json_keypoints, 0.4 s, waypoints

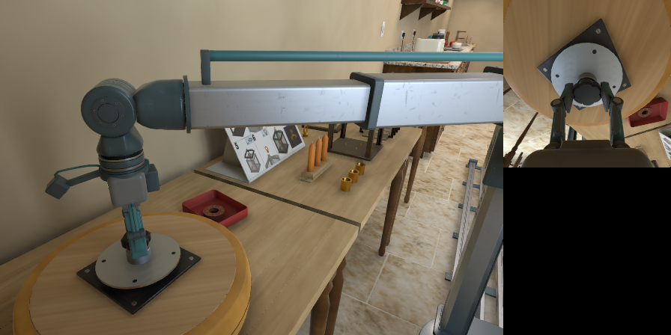R 737 -681 931, 0 0 -100, -51 -86 0, 46. Base. Camera 1007 -271 1270, -76 -50 -41, -55 83 0
{"arm": {"points": [737.6, -680.5, 1051.1, 754.2, -652.6, 931.0, 720.5, -708.9, 931.2]}, "base": [0.0, 0.0, 0.000]}

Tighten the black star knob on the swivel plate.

{"arm": {"points": [737.7, -681.4, 1051.0, 750.0, -642.9, 931.1, 724.7, -719.4, 930.9]}, "base": [-0.2, 0.0, 0.000]}
